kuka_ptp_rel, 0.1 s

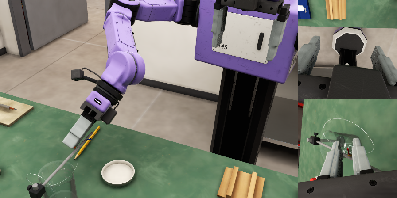R joints 103 22 71 68 -103 -70 -34, 765 -170 113, 75 -20 -63, -64 -47 -61, 21. L joints 138 -6 19 29 45 -140 70, 579 126 355, 0 0 -100, 0 -100 0, 94. Torso joints 667. Camera 1142 271 588, -71 -45 -54, -54 84 2

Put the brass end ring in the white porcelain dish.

R: GRIP(18.7)
